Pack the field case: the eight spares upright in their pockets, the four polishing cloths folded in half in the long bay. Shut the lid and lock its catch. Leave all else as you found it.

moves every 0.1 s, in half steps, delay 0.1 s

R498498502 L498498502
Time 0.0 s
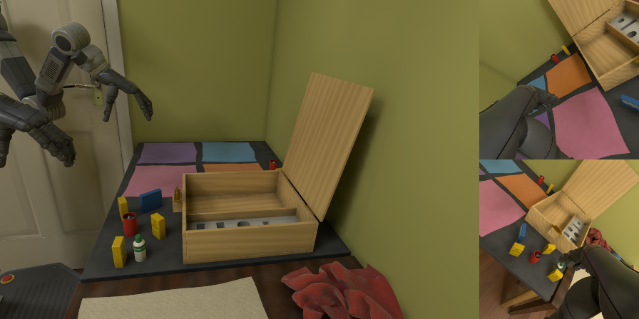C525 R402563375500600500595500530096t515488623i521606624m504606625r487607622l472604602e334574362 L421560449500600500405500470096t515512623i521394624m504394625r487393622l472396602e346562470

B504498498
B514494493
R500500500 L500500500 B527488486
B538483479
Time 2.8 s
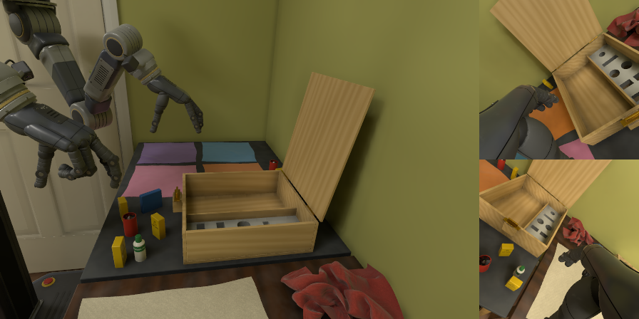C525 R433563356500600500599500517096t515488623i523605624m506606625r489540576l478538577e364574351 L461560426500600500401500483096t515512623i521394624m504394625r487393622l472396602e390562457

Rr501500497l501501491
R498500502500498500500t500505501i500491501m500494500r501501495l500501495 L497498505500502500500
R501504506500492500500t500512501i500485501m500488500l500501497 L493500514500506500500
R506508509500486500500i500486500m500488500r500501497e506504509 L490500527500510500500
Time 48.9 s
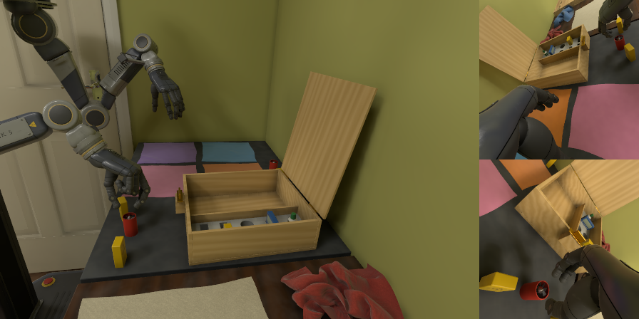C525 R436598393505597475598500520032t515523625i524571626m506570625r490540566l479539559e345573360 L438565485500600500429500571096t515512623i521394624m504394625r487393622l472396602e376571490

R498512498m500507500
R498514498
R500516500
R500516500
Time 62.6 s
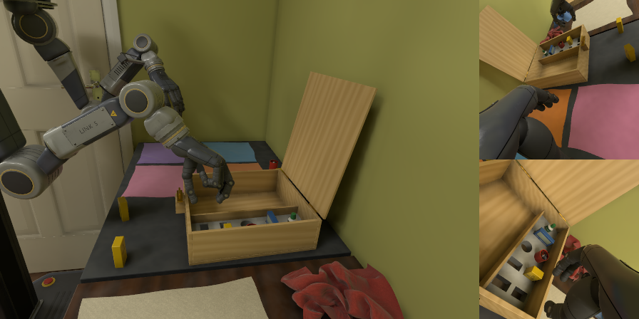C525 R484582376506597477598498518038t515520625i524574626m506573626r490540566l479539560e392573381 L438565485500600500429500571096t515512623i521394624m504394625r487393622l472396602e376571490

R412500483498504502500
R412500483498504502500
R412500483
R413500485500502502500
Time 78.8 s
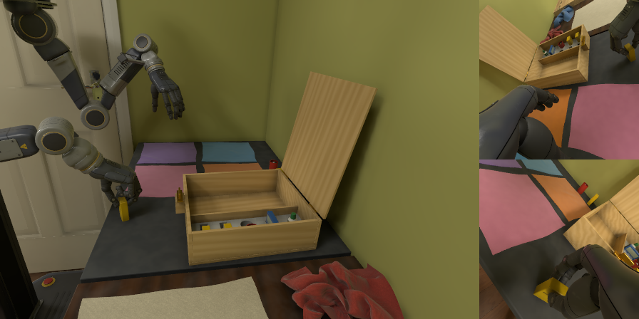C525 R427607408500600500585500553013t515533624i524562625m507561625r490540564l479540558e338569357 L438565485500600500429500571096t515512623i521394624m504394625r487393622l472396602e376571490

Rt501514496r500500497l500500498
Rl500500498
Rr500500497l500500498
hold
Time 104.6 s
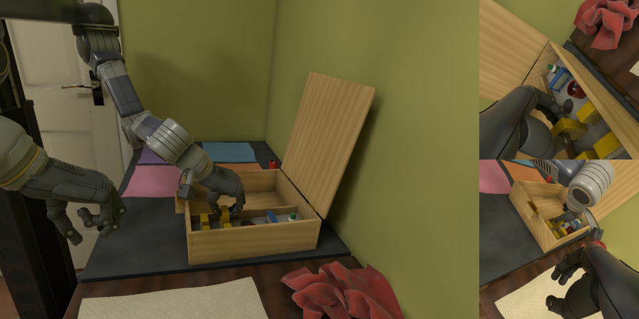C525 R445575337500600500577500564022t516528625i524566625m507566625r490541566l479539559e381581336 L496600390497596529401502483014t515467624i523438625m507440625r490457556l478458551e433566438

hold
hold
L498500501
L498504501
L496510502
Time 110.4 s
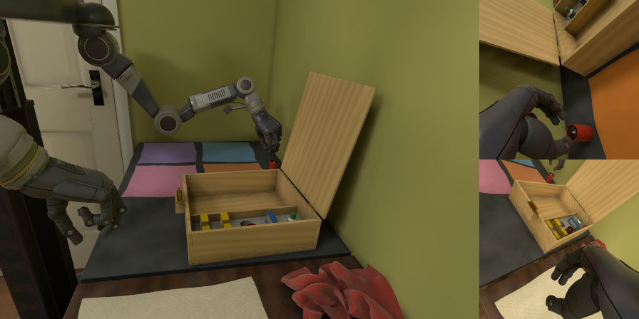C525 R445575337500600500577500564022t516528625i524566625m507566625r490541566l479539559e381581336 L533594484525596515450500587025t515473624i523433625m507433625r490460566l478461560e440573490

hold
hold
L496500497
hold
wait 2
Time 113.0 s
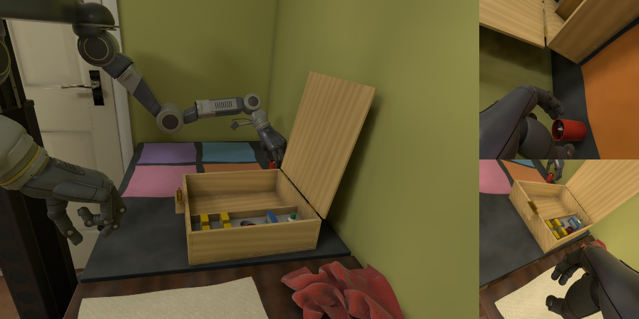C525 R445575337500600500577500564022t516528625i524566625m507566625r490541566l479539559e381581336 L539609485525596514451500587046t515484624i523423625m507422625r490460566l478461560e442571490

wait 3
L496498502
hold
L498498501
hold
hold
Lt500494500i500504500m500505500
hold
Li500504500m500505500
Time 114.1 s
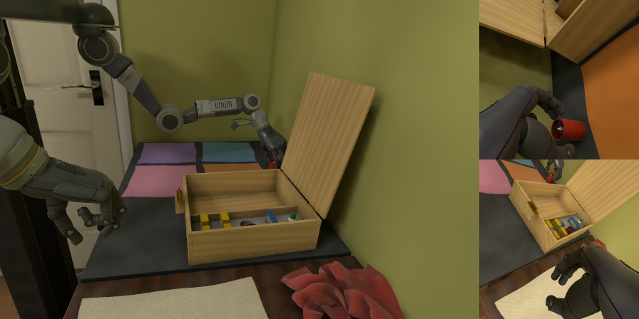C525 R445575337500600500577500564022t516528625i524566625m507566625r490541566l479539559e381581336 L539609485525596514451500587044t515483624i523424625m507423625r490460566l478461560e442571490

Lt500496500i500504500m500505500
Lt500497500i500504500m500505500
Lt500497500i500504500m500505500
Lt500496500i500504500m500505500
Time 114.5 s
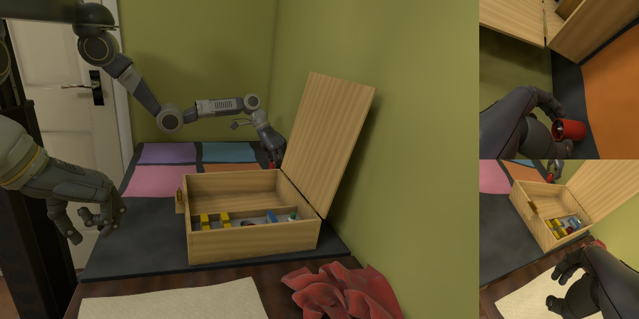C525 R445575337500600500577500564022t516528625i524566625m507566625r490541566l479539559e381581336 L539609485525596514451500587032t515477624i523429625m507430625r490460566l478461560e442571490

Lt500496500i500504500m500505500
Lt500501500i500504500m499500500
Lt500497499i500500499m500502499
Lt501492498i500501499m500504498r500500498l501499498
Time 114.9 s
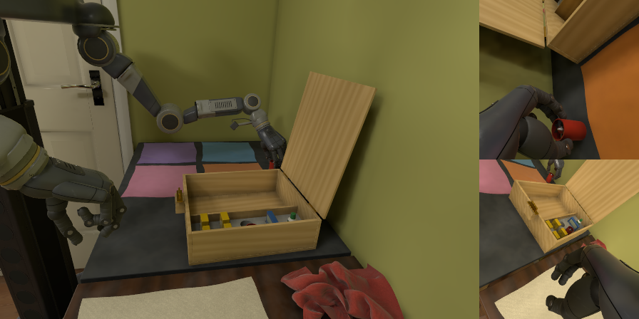C525 R445575337500600500577500564022t516528625i524566625m507566625r490541566l479539559e381581336 L539609485525596514451500587029t515476625i524433625m506433626r490460566l478461560e442571490

Lt501488497i500502499m500505498r500500497
Lt501492499m500504499l501499497
Lr500500497l501500497
Lt500493499r500500497
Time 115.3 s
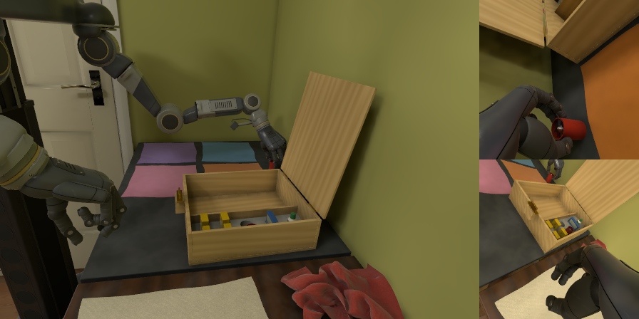C525 R445575337500600500577500564022t516528625i524566625m507566625r490541566l479539559e381581336 L539609485525596514451500587027t515474624i524432625m506433625r490460564l479460557e442571490

Lm500505498r500500497l500500498
Lt500491498i499504500m499506498r500500497l500500498
L496488500l500500498
L492472502r500499497l500499498
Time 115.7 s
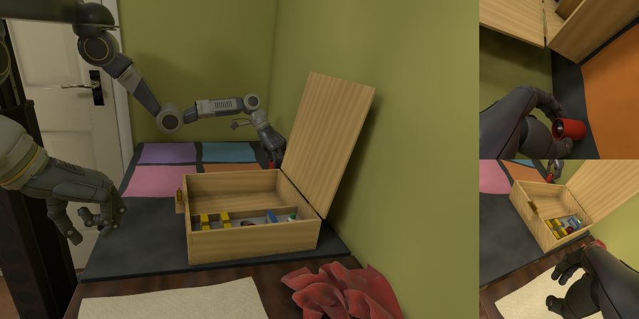C525 R445575337500600500577500564022t516528625i524566625m507566625r490541566l479539559e381581336 L539609485525596514451500587026t515474624i524432625m506434625r490460560l479460554e442571490

L484454495500498500500t500490498l500499498
L471438484500494500500i500504499r500499498l500499498
L459434469500490500500r500499498
L451442458500484500500t500489497i499505498l500499499
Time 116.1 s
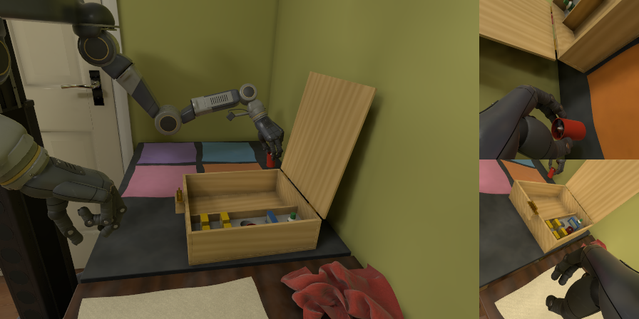C525 R445575337500600500577500564022t516528625i524566625m507566625r490541566l479539559e381581336 L534598483525596515448500585026t515474624i524433625m506434625r490459557l478459552e440572489

L447450451500482500500m500506498r499499499
L448452448500482500500i499505499r499499499
L448454448501482502500r499498499
L449456446501482502500
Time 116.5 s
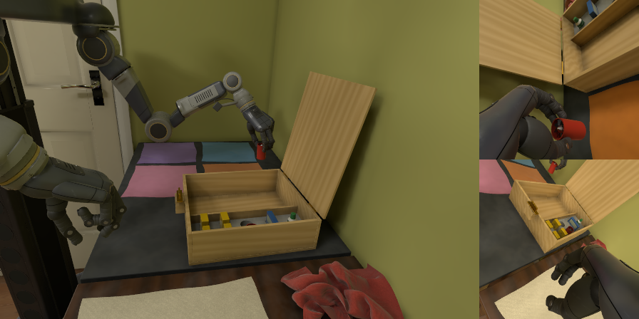C525 R445575337500600500577500564022t516528625i524566625m507566625r490541566l479539559e381581336 L523587472523596518437501578026t515474624i523433625m506434625r490458556l478458551e434578485

L457464439500478500500
L470474434500474500500
L481486429500472500500
L490494424498470501500
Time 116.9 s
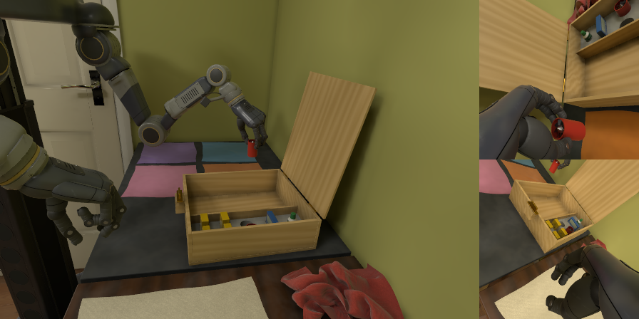C525 R445575337500600500577500564022t516528625i524566625m507566625r490541566l479539559e381581336 L515580459519595522424500565026t515474624i523433625m506434625r489457556l478458551e431580480

L492498421498468501500
L492500421500468500500
L493500422500470500500
L493500422500470500500
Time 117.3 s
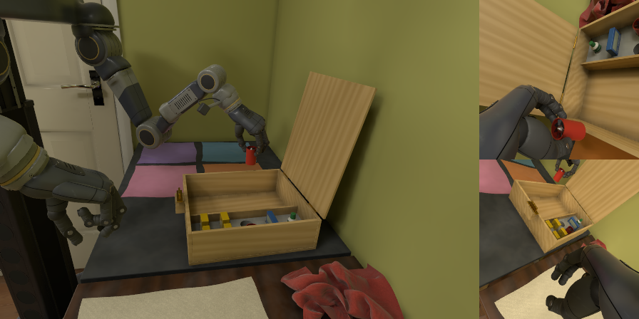C525 R445575337500600500577500564022t516528625i524566625m507566625r490541566l479539559e381581336 L513580441513596526411500545026t515474624i523433625m506434625r489457556l478458551e432579472

L495498421499468498500
L493500422499468498500
L493500422500468500500
L493498422500468500500
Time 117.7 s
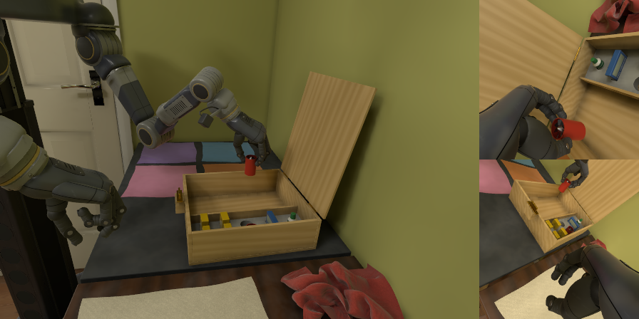C525 R445575337500600500577500564022t516528625i524566625m507566625r490541566l479539559e381581336 L512580424507596529403500523026t515474624i523433625m506434625r489457556l478458551e436575462

L493498422499470498500
L494500424499470498500
L493502427498468501500
L494504429498468501500
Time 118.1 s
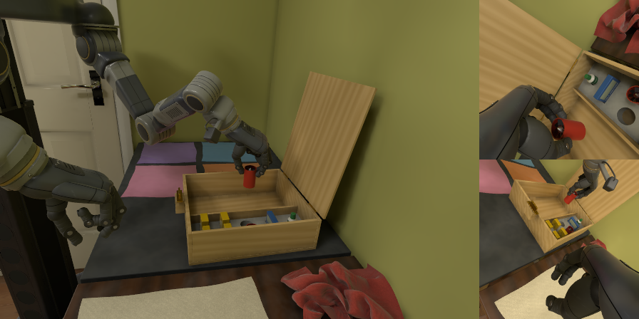C525 R445575337500600500577500564022t516528625i524566625m507566625r490541566l479539559e381581336 L511580406500595530400501499026t515474624i523433625m506434625r489457556l478458551e440566449

L494522442499476498500
L497548459499486498500
L497560477
L499552489
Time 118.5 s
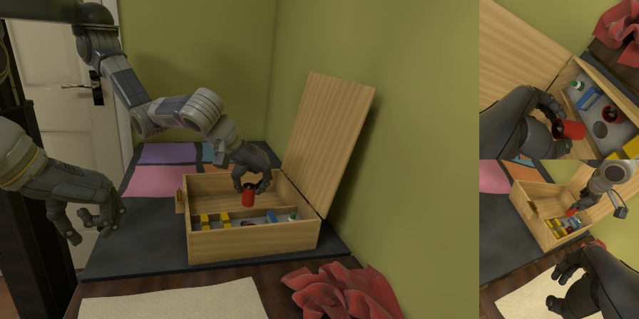C525 R445575337500600500577500564022t516528625i524566625m507566625r490541566l479539559e381581336 L510588394496595529401501483026t515474624i523433625m506434625r489457556l478458551e441558437

L499536498
L498514501
hold
hold
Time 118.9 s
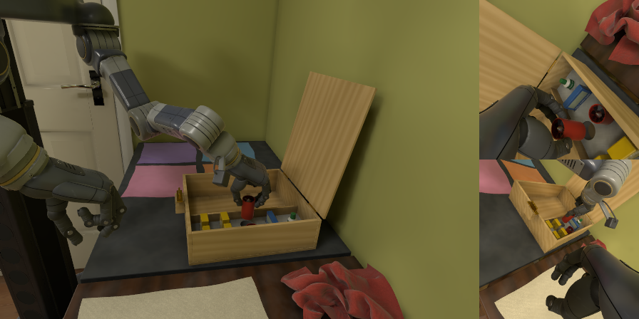C525 R445575337500600500577500564022t516528625i524566625m507566625r490541566l479539559e381581336 L510594393496596529401501484026t515474624i523433625m506434625r489457556l478458551e440558437

L499498503500498500500
hold
hold
L496504502497500499500
L499510503496500500500
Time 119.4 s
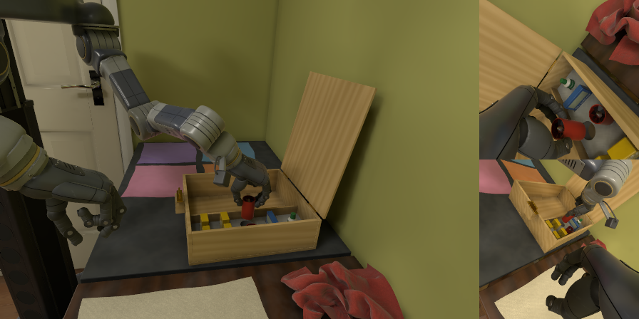C525 R445575337500600500577500564022t516528625i524566625m507566625r490541566l479539559e381581336 L510594393495596529402501483026t515474624i523433625m506434625r489457556l478458551e440558437

L499516503494500501500
L499520503493500499500
L499516503495500498500
L499510503495500498500
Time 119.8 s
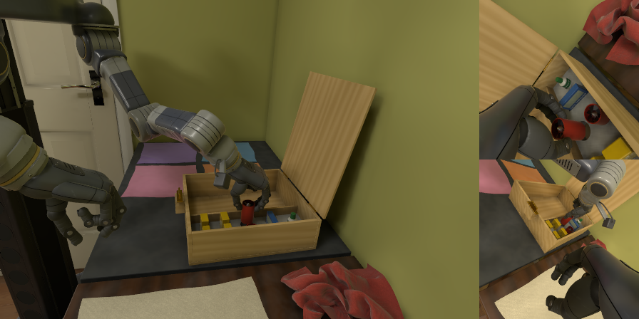C525 R445575337500600500577500564022t516528625i524566625m507566625r490541566l479539559e381581336 L510598393495597525402500483026t515474624i523433625m506434625r489457556l478458551e439560438

L497506504
hold
L499498503
hold
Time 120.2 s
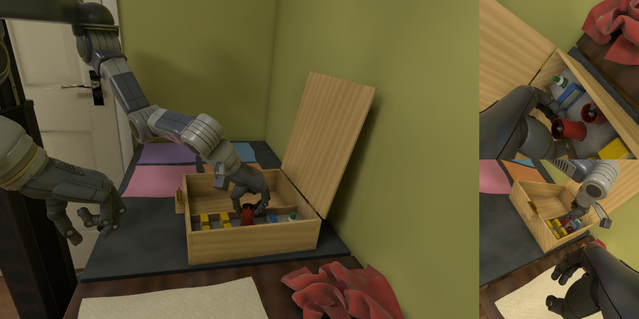C525 R445575337500600500577500564022t516528625i524566625m507566625r490541566l479539559e381581336 L510599393496597523402500483026t515474624i523433625m506434625r489457556l478458551e438562439

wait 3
L498500501
L498502501
L498504501
L499506503
L499506503
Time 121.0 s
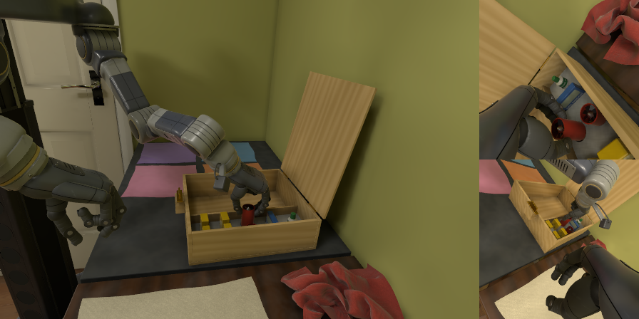C525 R445575337500600500577500564022t516528625i524566625m507566625r490541566l479539559e381581336 L510600393496597523402500483026t515474624i523433625m506434625r489457556l478458551e438562439

hold
L496502502
hold
hold
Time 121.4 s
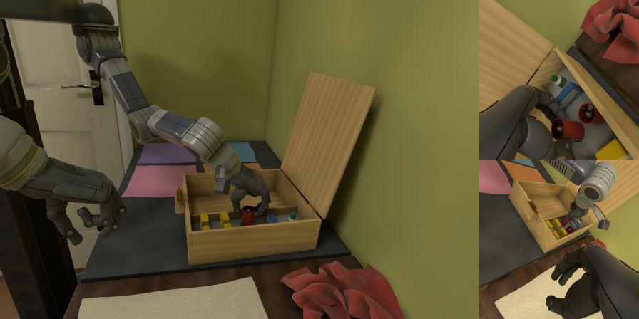C525 R445575337500600500577500564022t516528625i524566625m507566625r490541566l479539559e381581336 L510601393496597523402500483026t515474624i523433625m506434625r489457556l478458551e438562439

Lt499490497i499506498m501506498
L499498503
hold
hold
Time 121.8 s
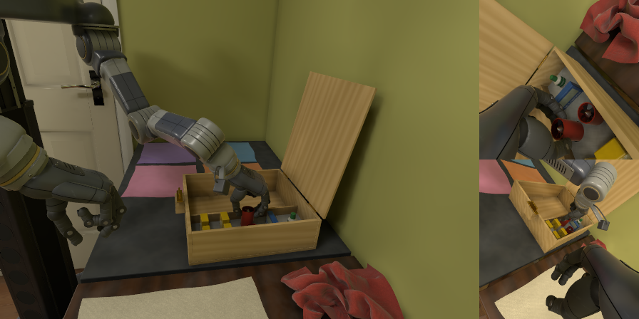C525 R445575337500600500577500564022t516528625i524566625m507566625r490541566l479539559e381581336 L510601393496597523402500483026t514474624i523434625m507434625r489457556l478458551e438562439

hold
L499498503t501489498m500505499
hold
hold
